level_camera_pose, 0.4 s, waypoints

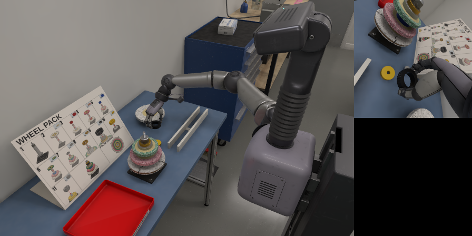R -101 714 940, 0 100 -1, -76 0 -65, 44, tips 14 11 105, 20 68 105, 6 68 105, -9 36 47. Base. Camera 806, 0 59 81, 100 0 0
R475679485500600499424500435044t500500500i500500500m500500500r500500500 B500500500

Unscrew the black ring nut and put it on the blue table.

R476695495500600499409500459029t502526494i499485498m499488497
